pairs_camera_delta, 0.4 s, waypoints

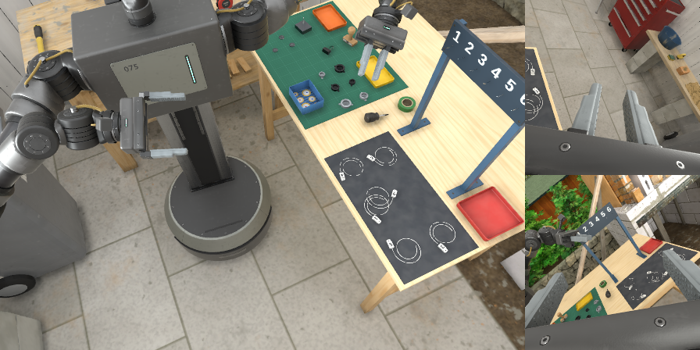R -175 -109 799, 100 -5 8, 7 99 -15, 110. L 262 -250 917, -30 96 2, -95 -29 -14, 26. Camera 1916, -7 -49 -87

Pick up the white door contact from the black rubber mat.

R: position x=+0 y=+0 z=+0 | L: position x=+70 y=+112 z=+113 rotation rx=+10.9 ry=+12.9 rz=-0.1 grip=-1
